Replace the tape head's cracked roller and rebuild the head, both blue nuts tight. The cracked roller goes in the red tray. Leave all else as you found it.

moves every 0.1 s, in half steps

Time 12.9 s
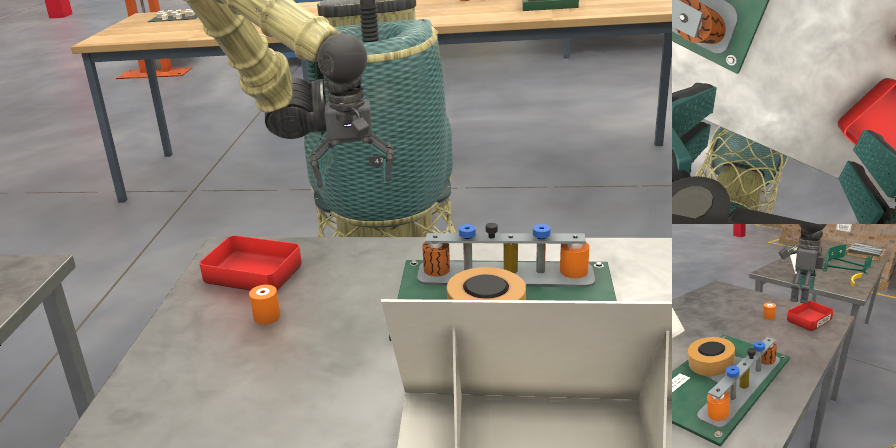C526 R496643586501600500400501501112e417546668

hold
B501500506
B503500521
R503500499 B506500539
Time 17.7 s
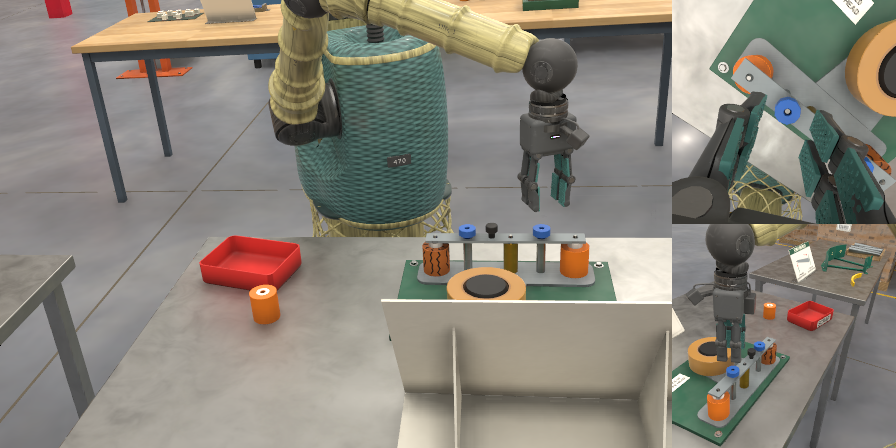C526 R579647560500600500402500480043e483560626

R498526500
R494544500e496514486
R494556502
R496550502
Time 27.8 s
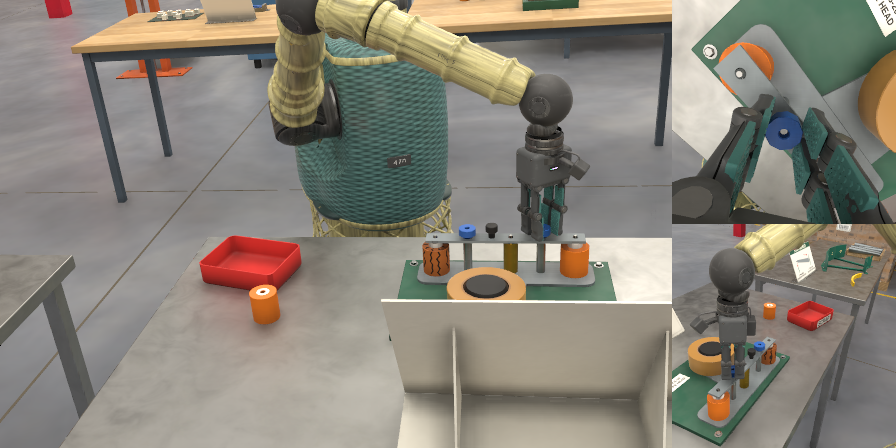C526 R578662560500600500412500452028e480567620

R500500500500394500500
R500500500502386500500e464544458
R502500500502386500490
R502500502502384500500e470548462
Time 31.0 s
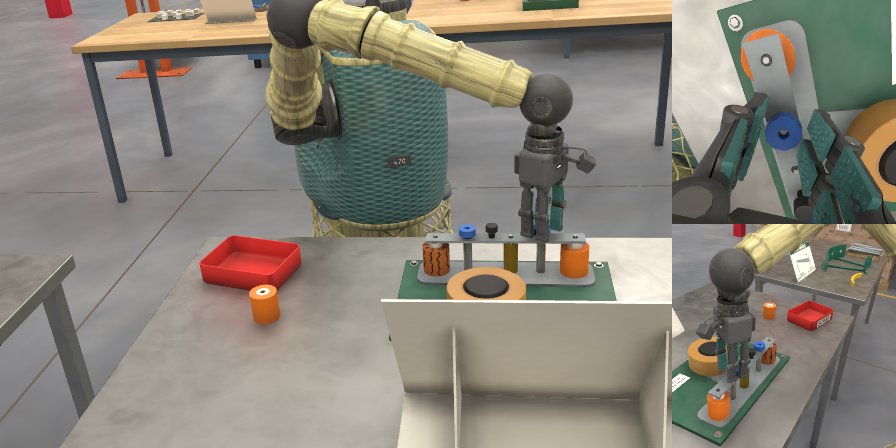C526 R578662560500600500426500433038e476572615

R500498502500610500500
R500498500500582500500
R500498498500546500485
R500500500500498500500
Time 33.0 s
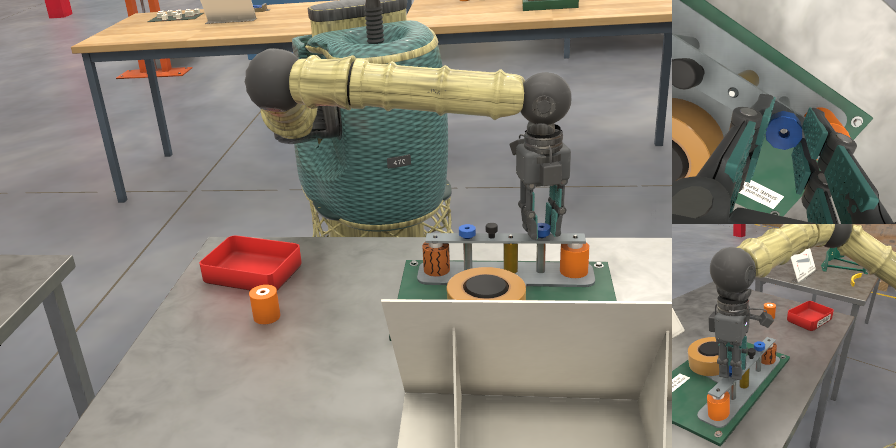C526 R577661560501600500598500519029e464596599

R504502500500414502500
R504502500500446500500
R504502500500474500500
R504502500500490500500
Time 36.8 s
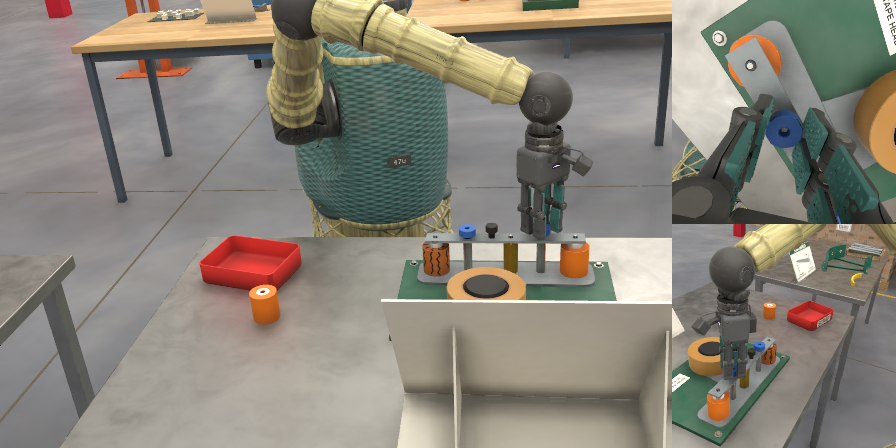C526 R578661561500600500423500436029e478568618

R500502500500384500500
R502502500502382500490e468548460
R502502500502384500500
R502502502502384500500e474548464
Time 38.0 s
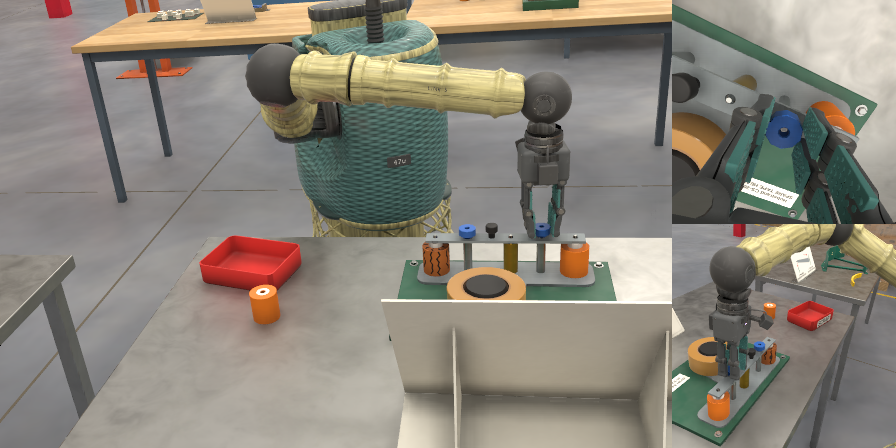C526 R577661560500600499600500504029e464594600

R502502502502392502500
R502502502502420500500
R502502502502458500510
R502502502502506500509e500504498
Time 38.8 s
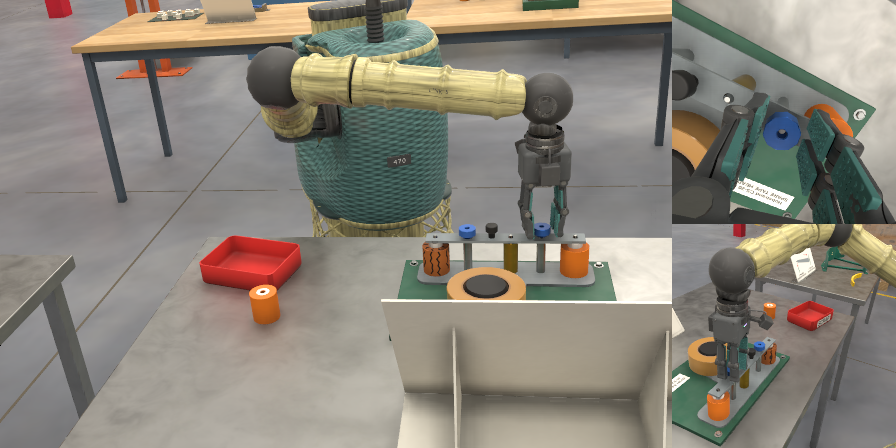C526 R578661561500600500599500488038e464595599

R500498500498608500500e508466518
R500496502500608500500
R500500500500610500500e512466520
R500498500498610500500
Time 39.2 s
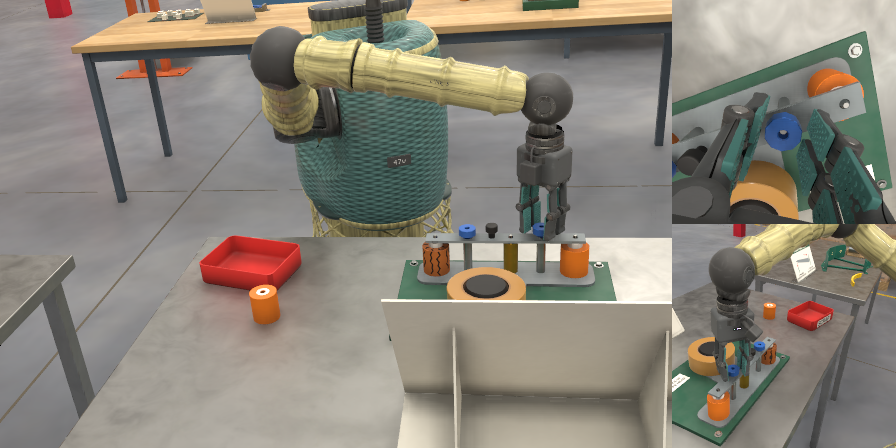C526 R578661560500600500559500419038e467587604

R500500500498608500500e516460524
R500498500500608500500
R500500500500612500500e520460528
R498498500498614500500
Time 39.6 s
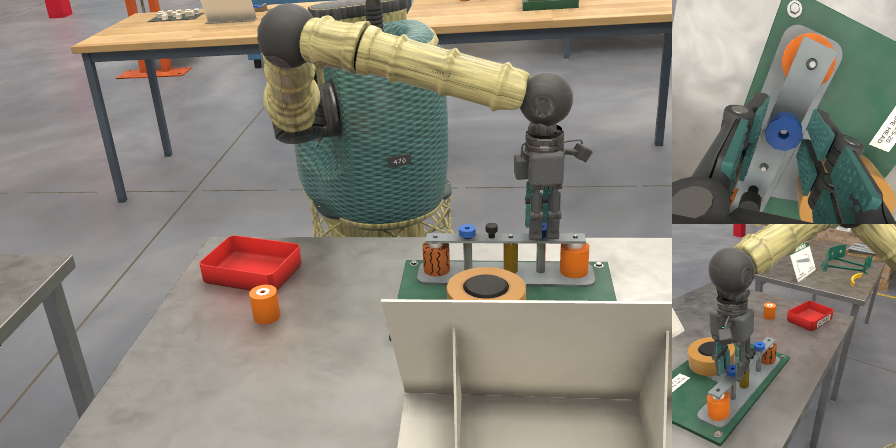C526 R578661560500600500481500402038e471579609

R500498500498614500500e526458534
R500496500498614500500
R500500500500612500500e532460536
R500498502500612500500
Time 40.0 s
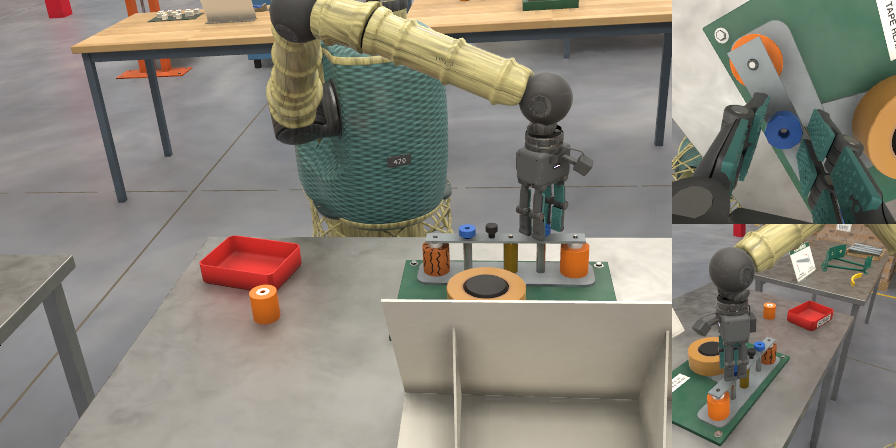C526 R578661561500600500414500449038e477569617

R500498500500584500500e526472530
R500498500498546500485
R500500500500496500500
R500500500500452500500
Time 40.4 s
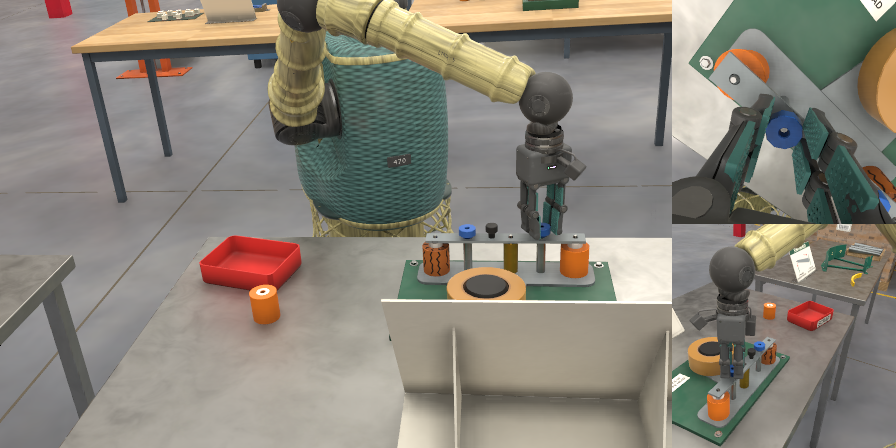C526 R578661561500600500405500468029e481566621

R500500500500418500500e468532466
R500500500500398500500
R500500500502388500500e466544460
R502500500502384500490
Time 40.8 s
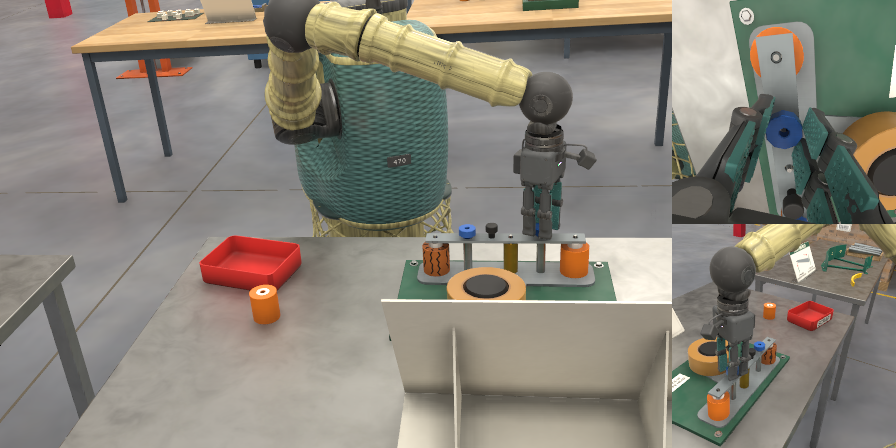C526 R578661561500600500453500412029e474573614

R502500500502386500500e472548464
R502500502502388500500
R502500502502390500500e476546468
R502500502502392500500
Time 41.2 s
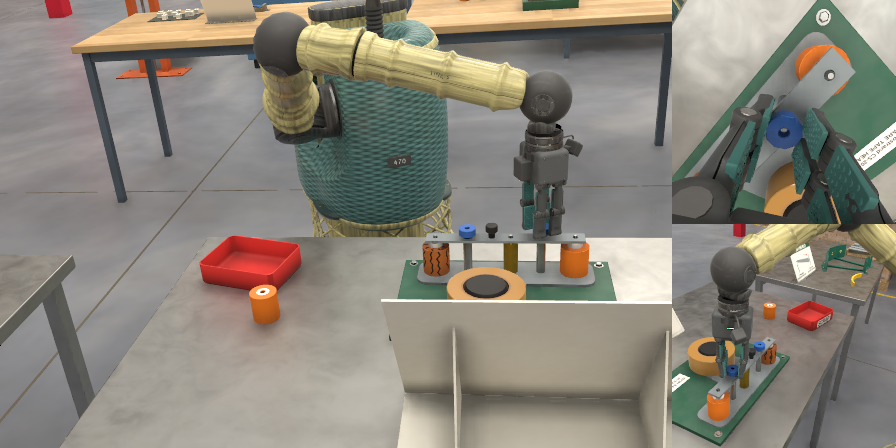C526 R577661560500600499533499406029e469582607

R502502502504390500500e482544472
R502502502504390502500
R502502502504390502500e488546474
R502502502502392502500
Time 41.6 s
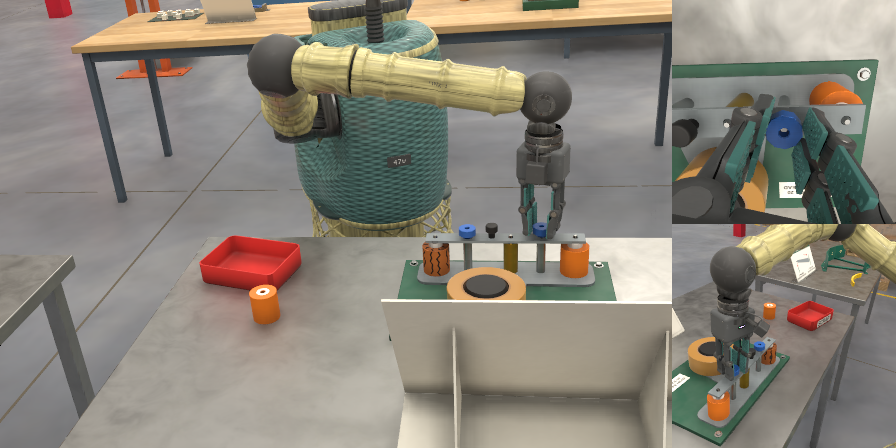C526 R577661560500600499591499460029e465590602

R502502502502390502500e492540480
R502502502502392502500
R502502502502394502500e496538482
R502502502502414502500
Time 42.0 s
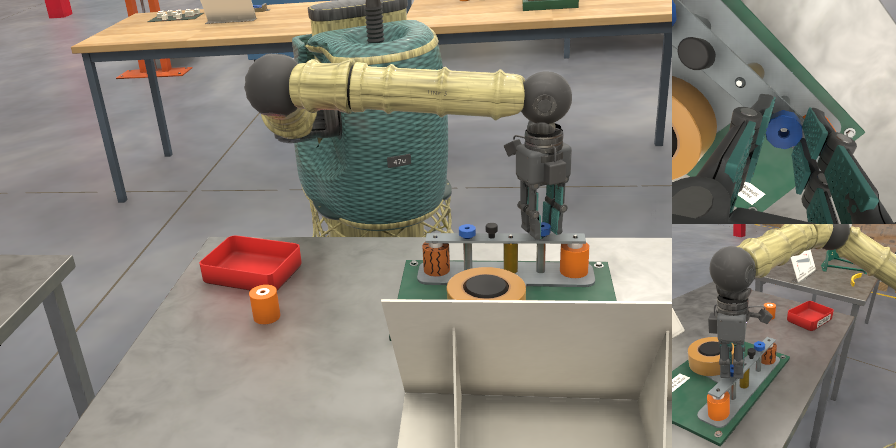C526 R577661560500600500593500536029e463598598

R502502502502444502500
R502502502500474500500
R502502502500490500500
hold
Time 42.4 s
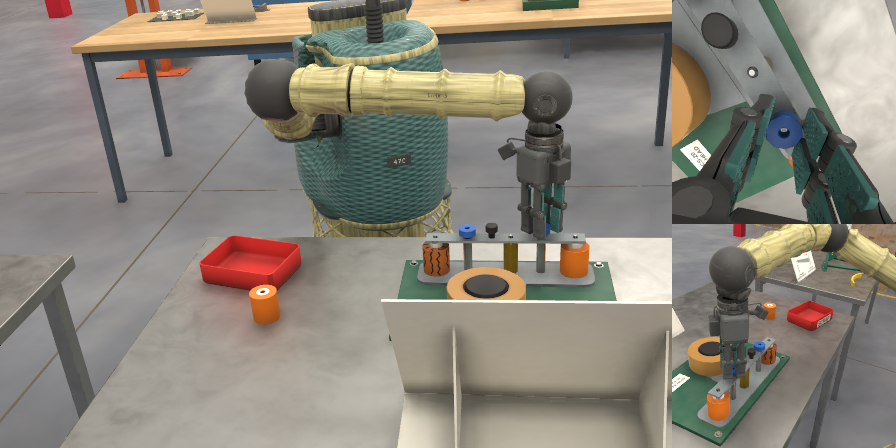C526 R577661560500600500585500553029e463600597

hold
R502502502500530500510
R502502502500562500509e504486506
R502502502500586500500
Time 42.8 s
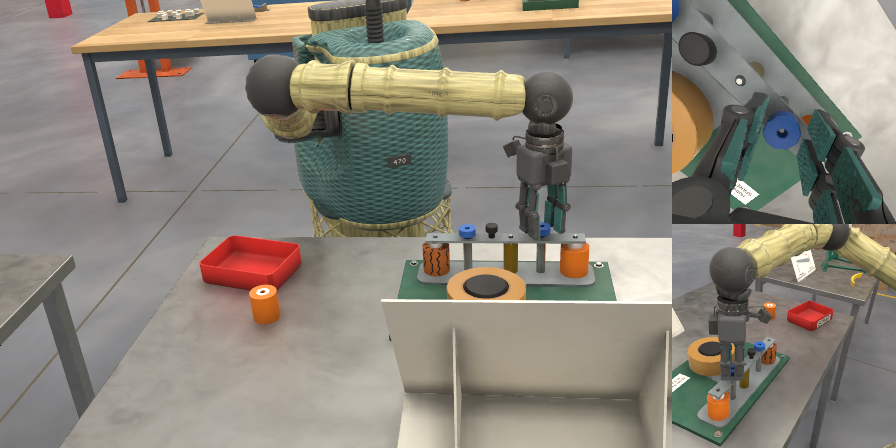C526 R578661561500600500597500526038e463599598

R500500500500602500500e506470514
R500496500498608500500
R500498500498610500500e510466518
R500498500500608500500
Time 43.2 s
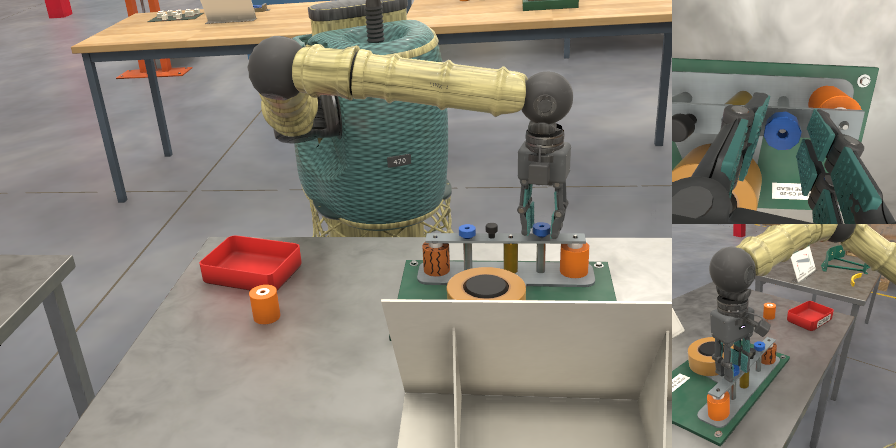C526 R578661561500600500585500448038e465591601

R498500500500608500500e512466520
R500498500498610500500
R500500502498610500500e516462524
R500498500500610500500
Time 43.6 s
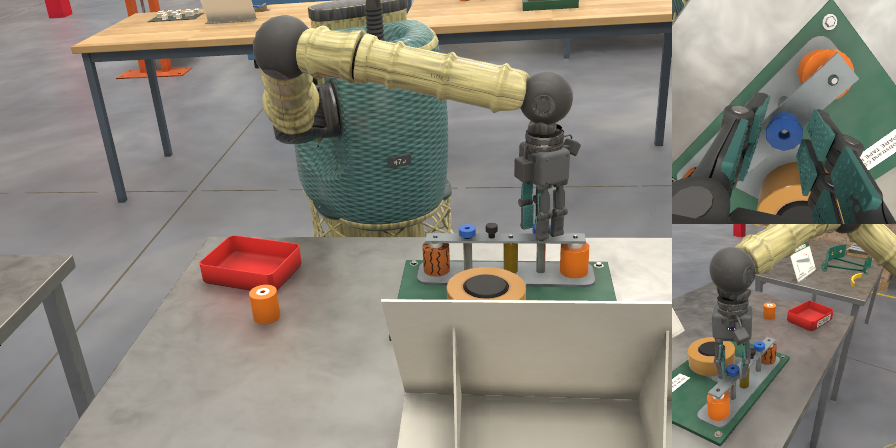C526 R578661561500600500521500402038e468583606

R500498500500612500500e520460528
R500498500498612500500
R500500502498614500500e524458532
R500498500498614500500
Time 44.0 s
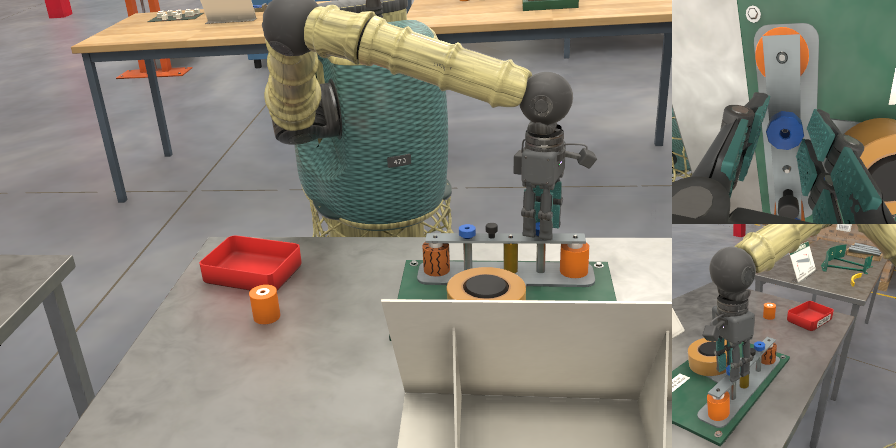C526 R578661561500600500440500420038e473574613

R500498498500614500500e532460536
R500498500500608500500
R500498500498580500500
R500498500498542500485
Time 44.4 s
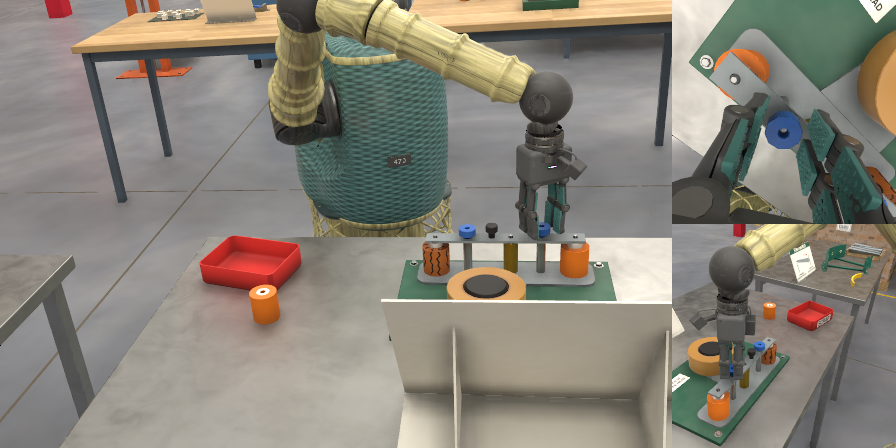C526 R578661560500600500403500475038e480566620

R500500502500492500500e492506492
R500500500502450500500e476522476
R500500500502416500500
R500502500500396500500e466540462
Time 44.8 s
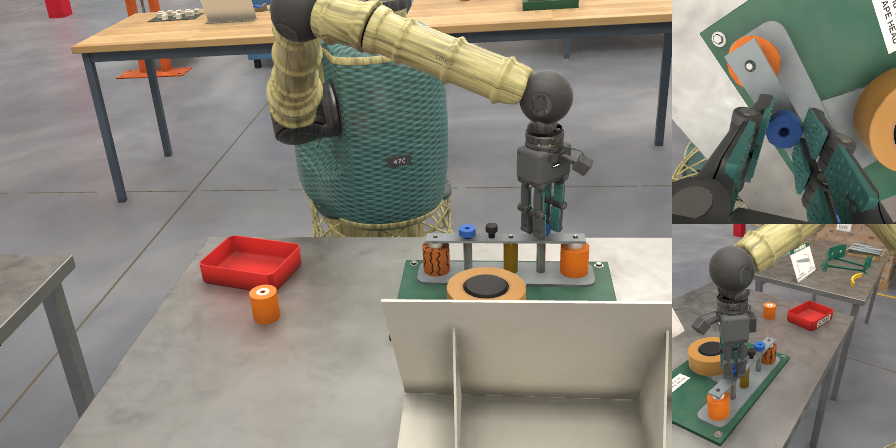C526 R578661561500600500422500438029e478569617

R500502500500386500500
R502502500502384500490e468548462
R502502500502386500500
R502502502502386500500e474546466
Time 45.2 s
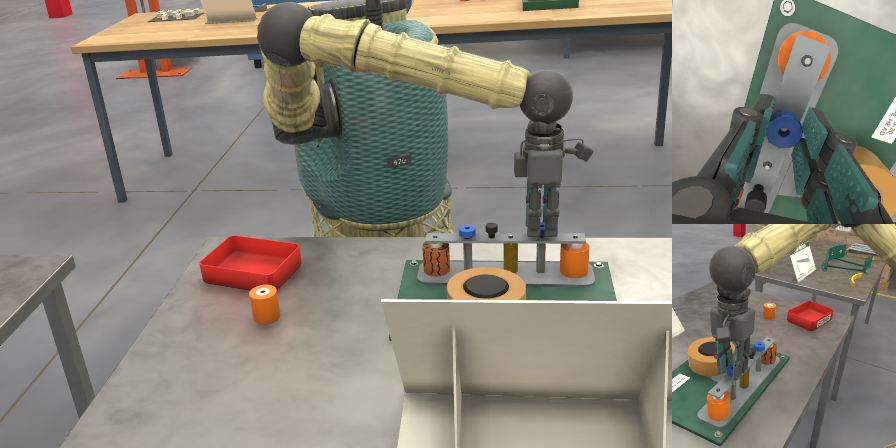C526 R577661560500600499495499400028e471578610

R502502502502390500500
R502502502502390500500e480546470
R502502502502390500500
R502502502504390500500e486544474
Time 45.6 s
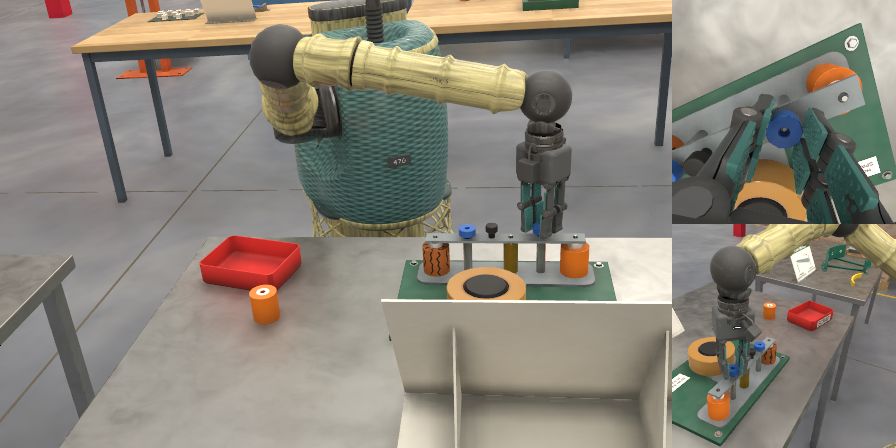C526 R577660560500600499569499428028e466587604

R502502502502390500500
R502502502502390500500e490542478
R502502502502390502500
R502502502504390502500e496542480
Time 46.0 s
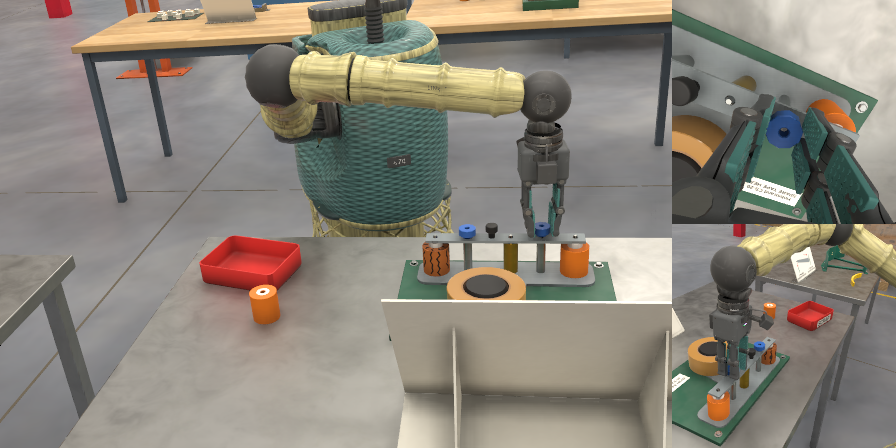C526 R577660560500600499600500501028e464594600

R502502502502394502500
R502502502502416502500e498530486
R502502502502448502510
R502502502502494502500
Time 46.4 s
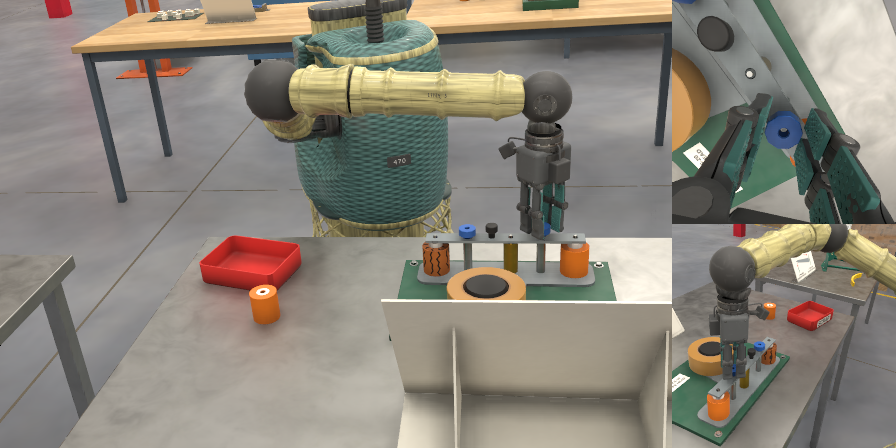C526 R577661560500600500587500550039e463600597

R502502502500538500500
R500498502500572500500e504478510
R500498502500596500500e506476512
R500500500498606500500
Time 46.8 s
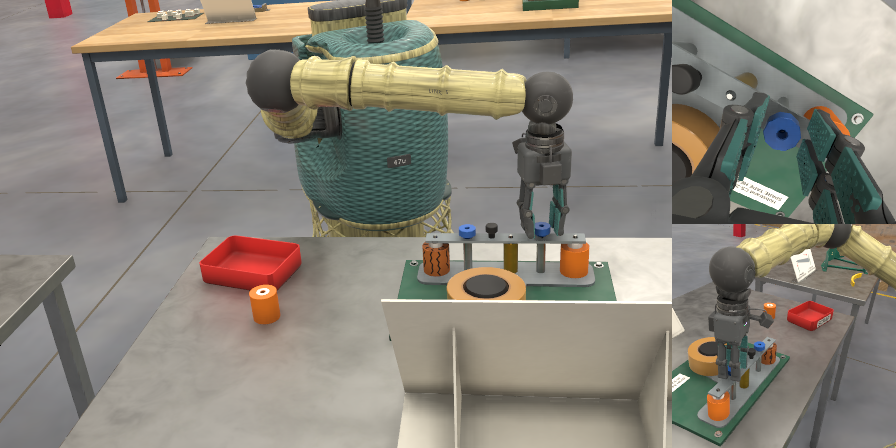C526 R578661561500600500600500494038e464597599

R500500500498608500500e508464518
R500498500500610500500
R500498500500608500500e512466518
R500498500500608500500
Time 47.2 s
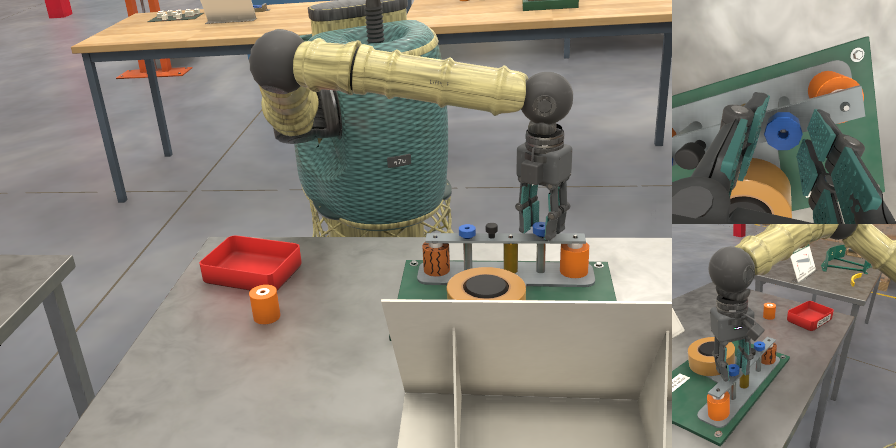C526 R578661561500600500564500423038e466589603

R500498500498608500500e514462522
R500498500498610500500
R500500500500612500500e518460528
R500498500500614500500
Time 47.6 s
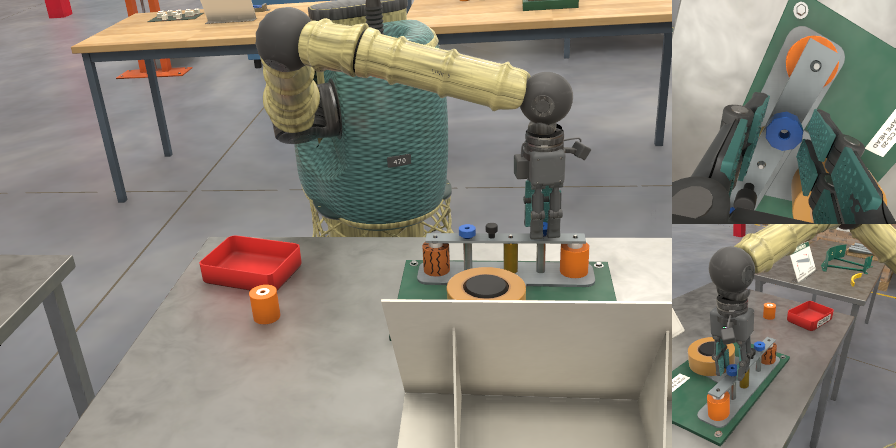C526 R578661560500600500487500401038e470580608

R500498500498614500500e522460532
R500498502498614500500
R500500500500614500500e528460534
R500498500500614500500
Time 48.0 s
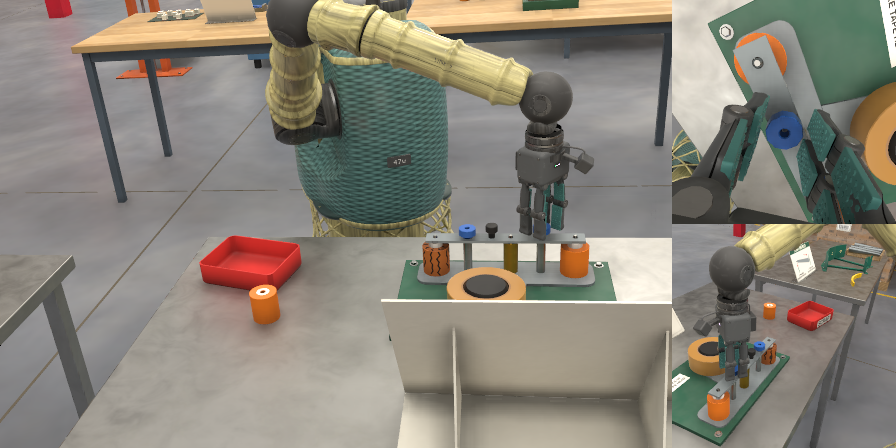C526 R578661560500600500417500445038e476571615

R500498500498592500500e528466532
R500498502498558500500
R498500500500512500484
R500502498500466500500
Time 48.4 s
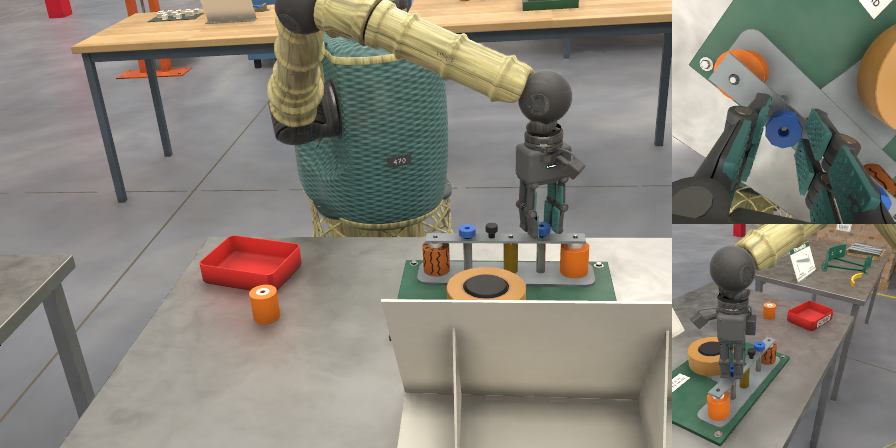C526 R578661561500600500404500472030e480566620

R502500500500428500500e476528472
R500500500502402500500
R500500500502388500500e468544462
R502502500500384500500
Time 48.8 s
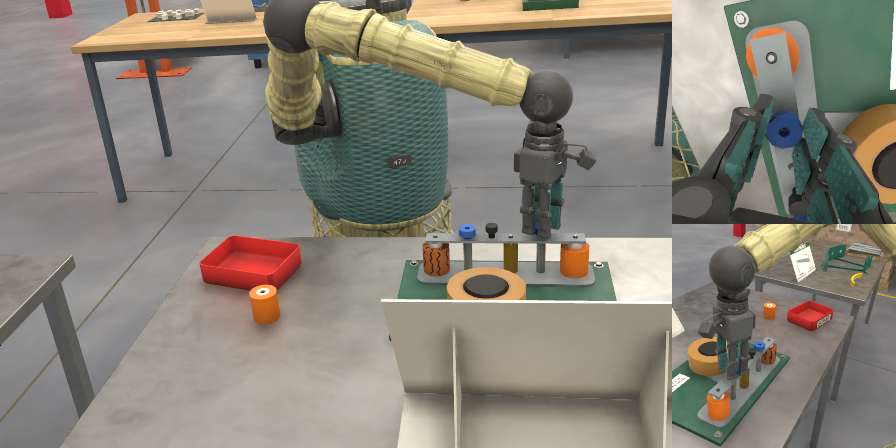C526 R578661560500600500447500415029e474573614

R502502502500384500490e470546462
R502502502502386500500
R502502502502388500500e476546468
R502502502502388500500
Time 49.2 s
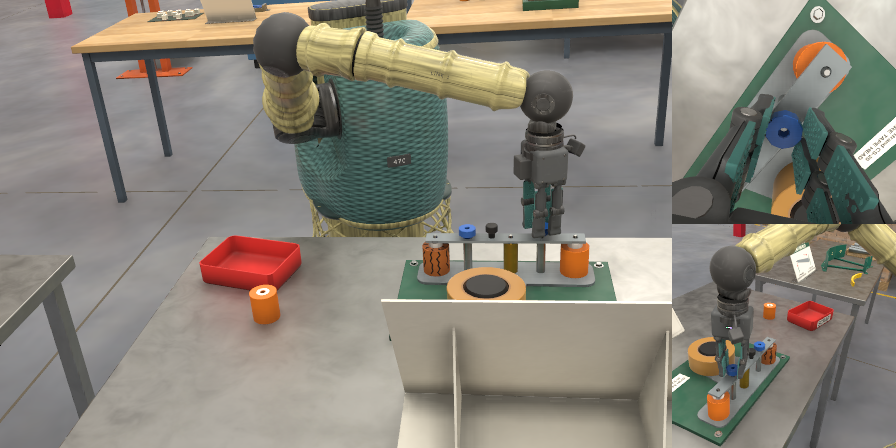C526 R577660560500600499527499404029e469582607

R502502502502390500500e482544472
R502502502502390500500
R502500502504390500500e486544476
R502498502502416500500
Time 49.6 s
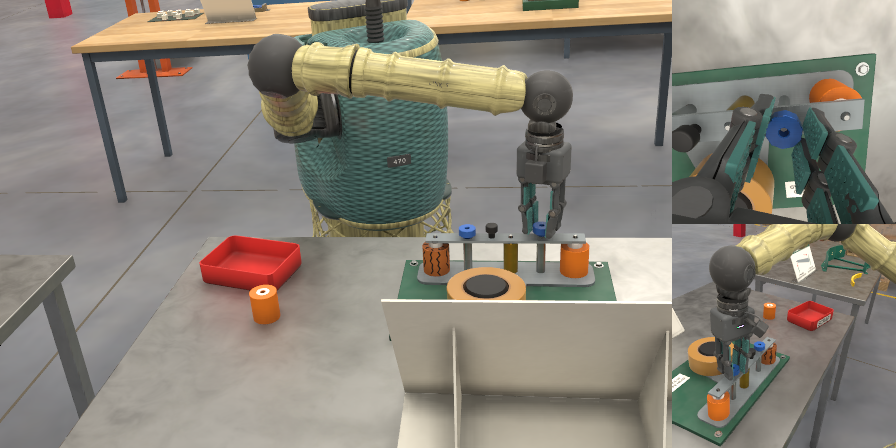C526 R578660560500600500588500452029e465590602

R502496502502450500500
R502496502500476500500
hold
hold
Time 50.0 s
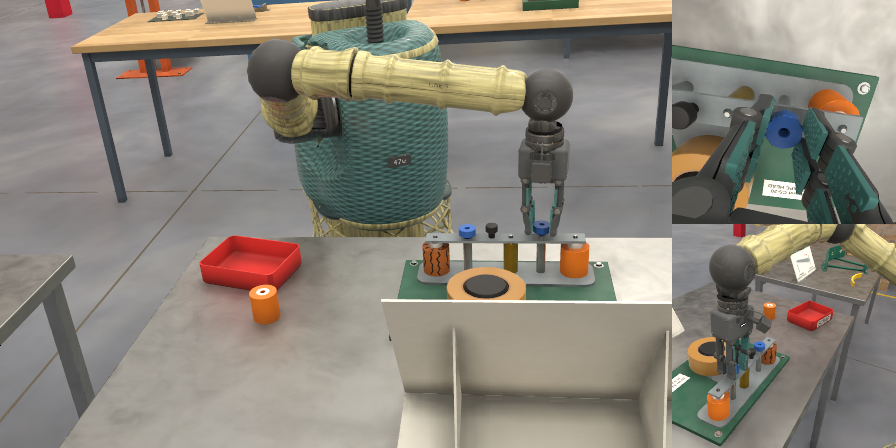C526 R578660560500600500594500466029e465592601

R500486502
R502474498500504500500
R504474480500518500500e510496502
R506486458500538500500e522502500
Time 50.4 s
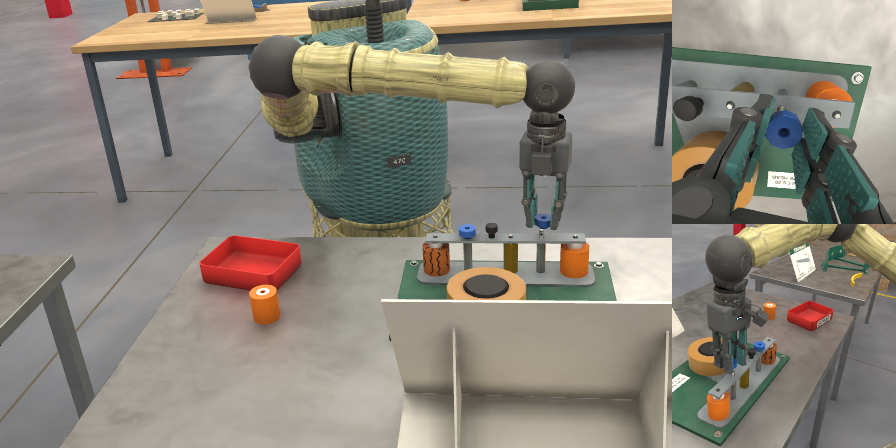C526 R578655558500600500591500458029e466591601

R507510436500562500500e534508498
R509530424498582500500e544514496
R511552428498590500500e546520494
R510568438498590500500e540522494
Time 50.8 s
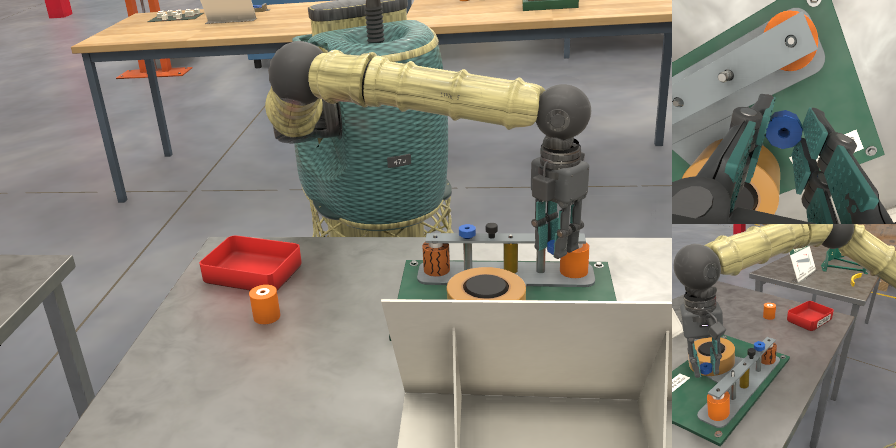C526 R580664543500600501551501414029e474594601

R506578456498584500500e530522494
R502576474498572500500e520522492
R500564490498546500500e510518494
R500544496498520500500e502512496
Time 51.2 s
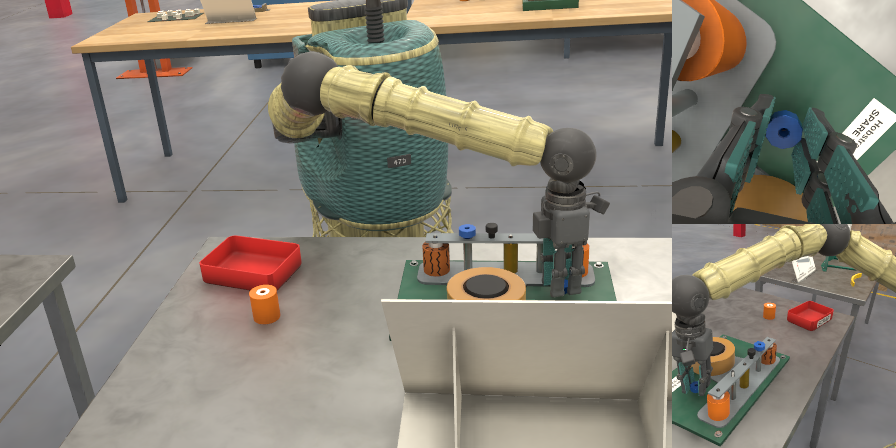C526 R581679537500600500509500400029e480599599

R500526500498506500500e500508496
R500516500
hold
hold
R500504502500500500511
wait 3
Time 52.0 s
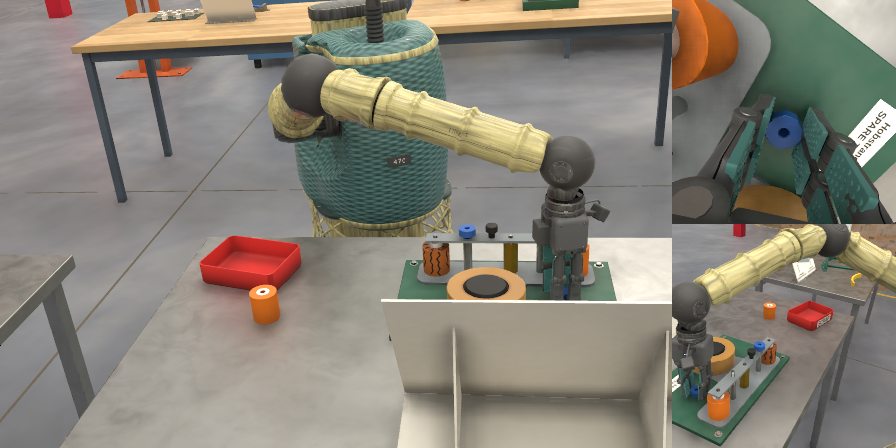C526 R581681537500600499507499400029e480600598

hold
hold
R500500500
hold
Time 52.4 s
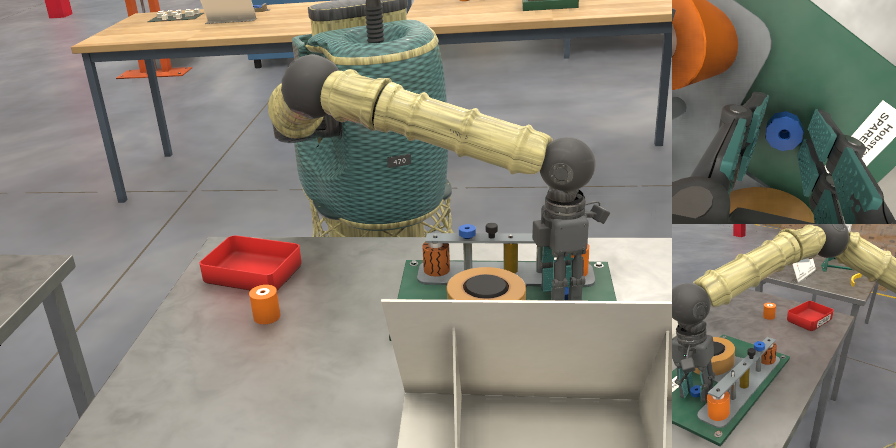C526 R581682537500600500507500400040e480600598

R500496500
R500486500
R498470502
R486446514500510500500
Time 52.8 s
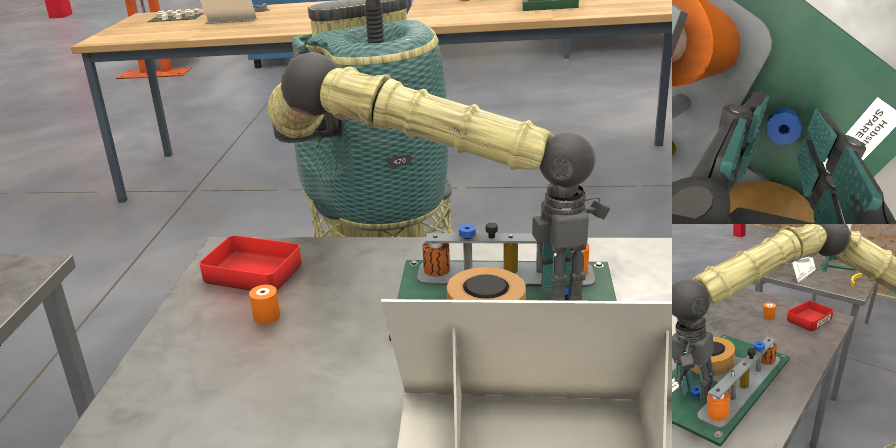C526 R581679537500600500507500400040e480599599

R470426526500522500500e462450520
R450418542500540500500e442434528
R438426557500554500500e430422539
R429432563500564500500e422418547
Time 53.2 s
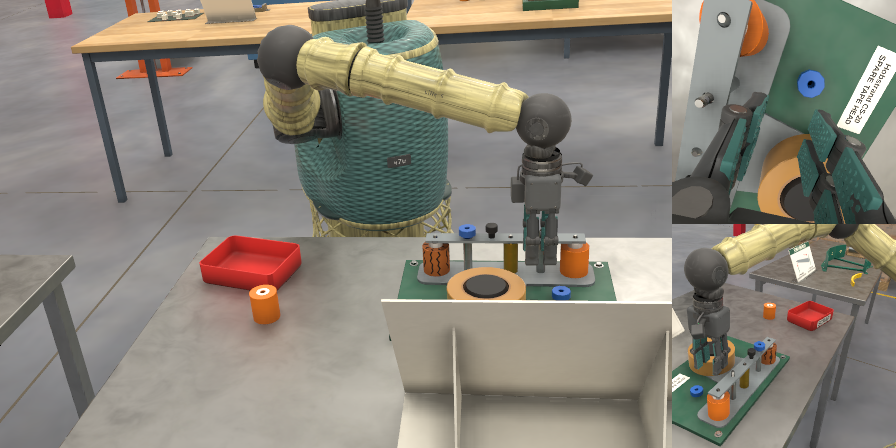C526 R571663546500600499480499402040e468585605

R425438569502566500500e422422551
R421444569502566500500e422424557
R423448569502566500500e426428563
R427456567502566500500e434434563
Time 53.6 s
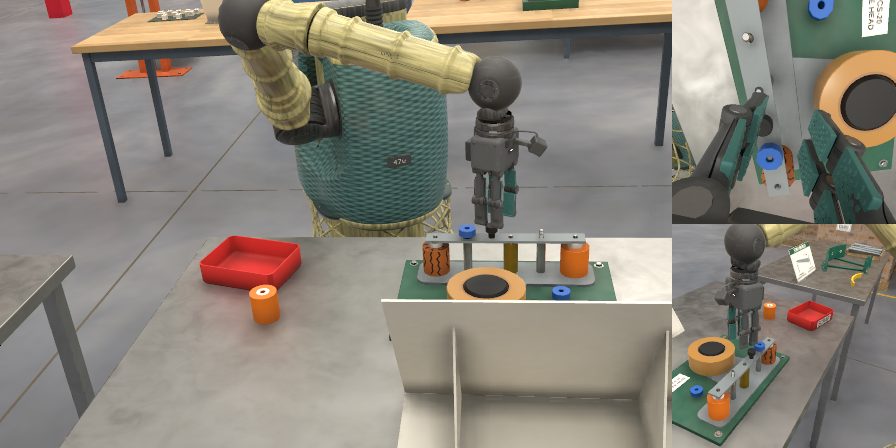C526 R555651560501600499436500423040e451568617

R434468561502562502500e444444560
R452486542502548502500e464462544
R474500524502530502500e482480524
R490506508502516500500
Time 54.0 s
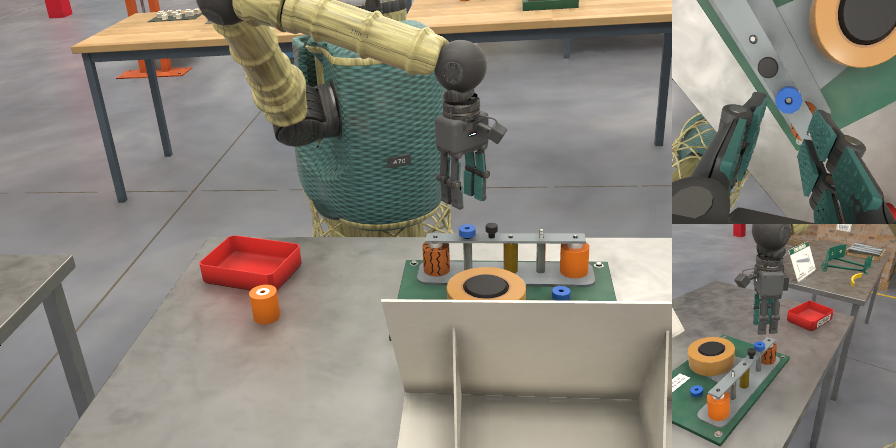C526 R544647570500600500413500450040e443559627

hold
R500500502
hold
hold
hold
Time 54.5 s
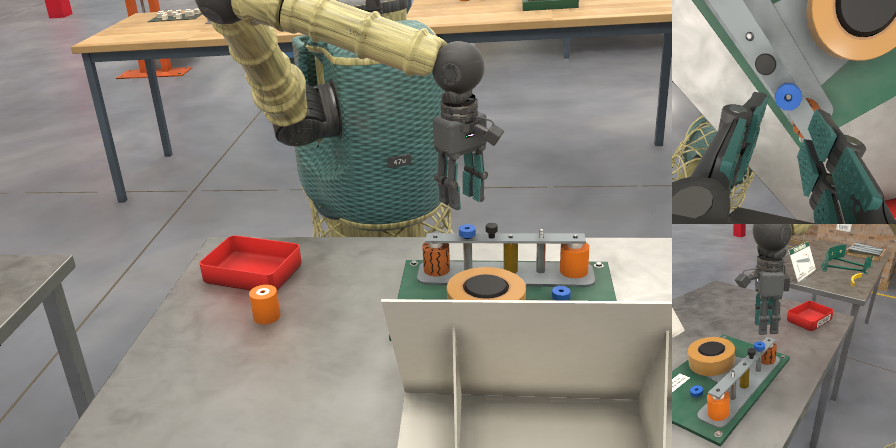C526 R544647570501600500412501452040e442559627

R500512500
R500526500498500502497
R500544500
R500556500
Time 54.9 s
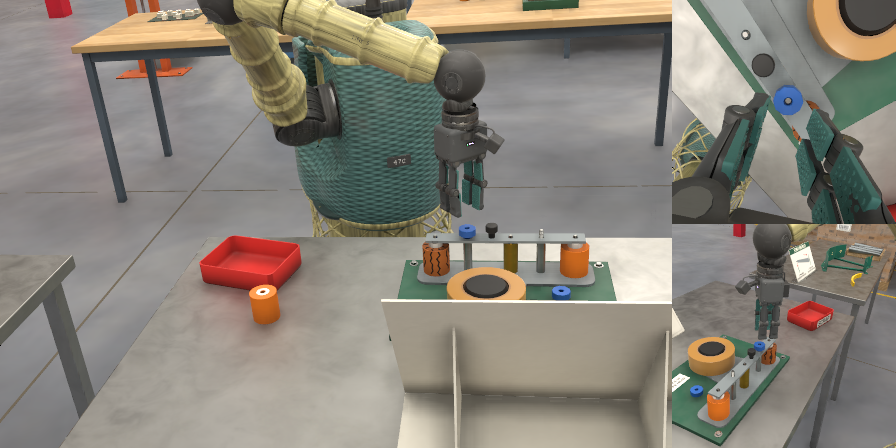C526 R544653570500600500412499452037e443560626

R500550500e502518482
R500536500e498516484
R500522502e500508492
R500512502500500500482e502502496
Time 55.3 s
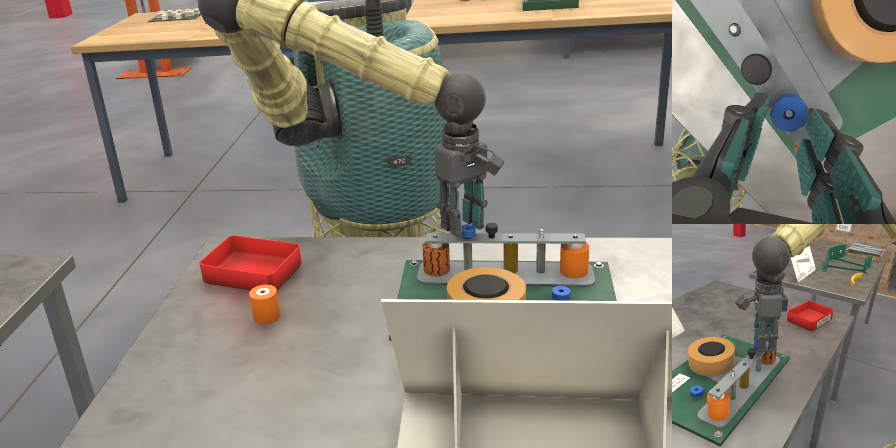C526 R544661570500600500412499452037e444563623

R500504500e500502498
hold
hold
R502500500500494500500
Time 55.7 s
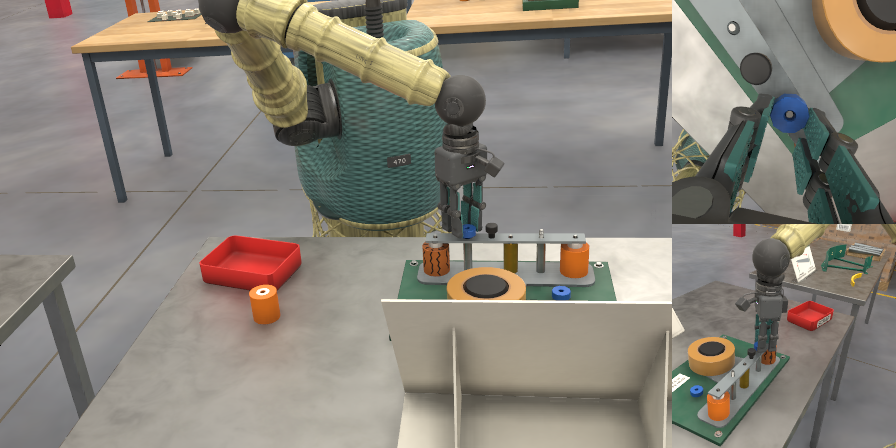C526 R543662570499600500412499452030e444563623

R498500498500470500500
R496500496502442500500
R494500492502418500500e468542470
R496502490502406500500e464550466
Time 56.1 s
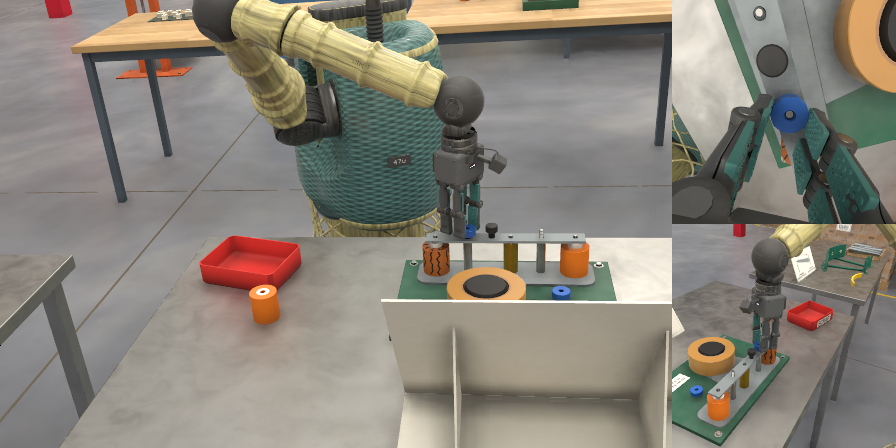C526 R542662569499600500436499423030e440568620

R498502488502398498500e468552466
R500502488502398498500e472550468
R502502488502398500500e478550468
R506502488500398500500e484548470
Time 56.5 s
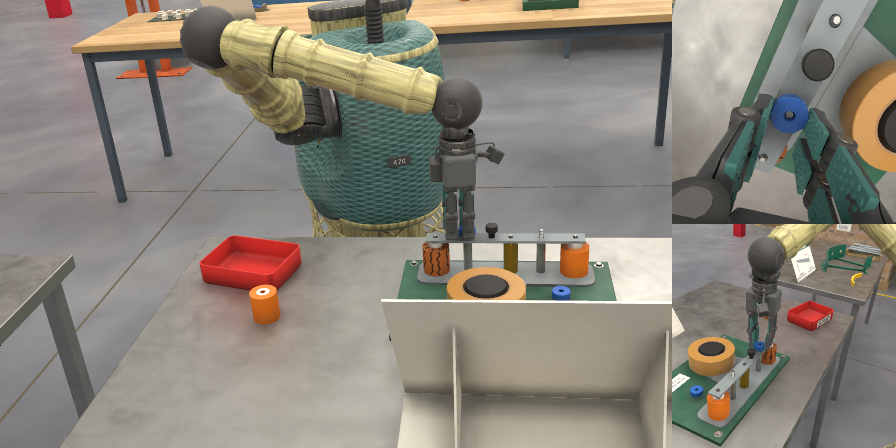C526 R541662567499600500506500400030e434578613

R508502490502398498500e488546472
R510502490502396498500e492544472
R512502492502398500500e496542474
R514502494502398500500e498542476
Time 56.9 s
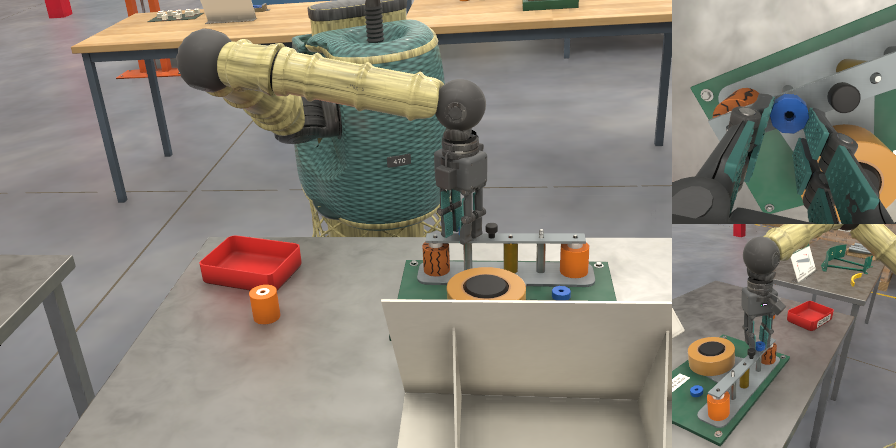C526 R542662564499600500573500431030e432587608

R516502498502398500500e500540478
R516502500502404500500e502536480
R512502502502430500500
R508502502502464500510
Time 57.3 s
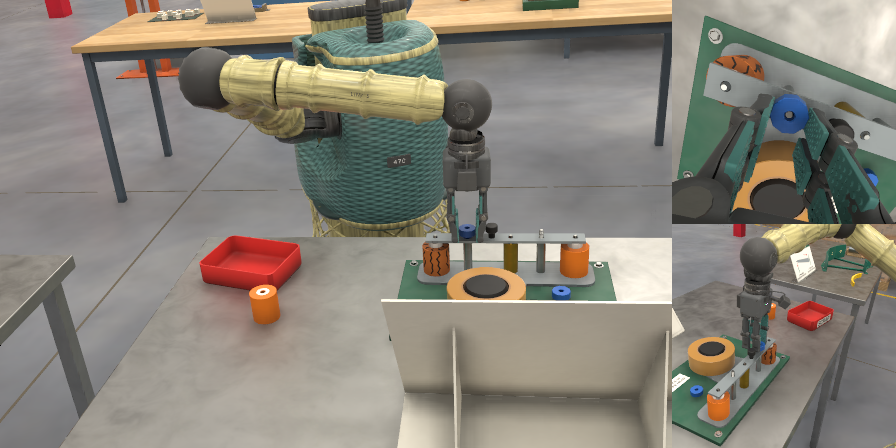C526 R545661563500600499600500490030e432594604

R502502504502512500506
R496502504500552500500e498486508
R490498504500584500500
R488498506500602498500e496466520
